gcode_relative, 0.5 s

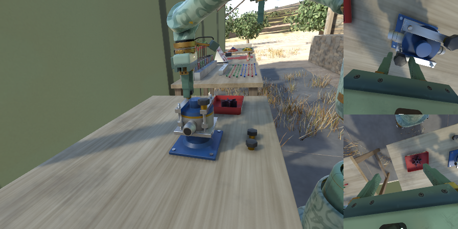R 399 -244 369, 0 0 -100, 0 100 0, 110. L 599 168 162, 0 0 -100, -10 100 0, 42. Base. Camera 402 707 309, 42 -84 -36, -91 -41 -11

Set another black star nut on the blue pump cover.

T2 G91 G1 X-12.8 Y-2.6 Z56.3 A0.0 B0.1 C38.1 S42.3
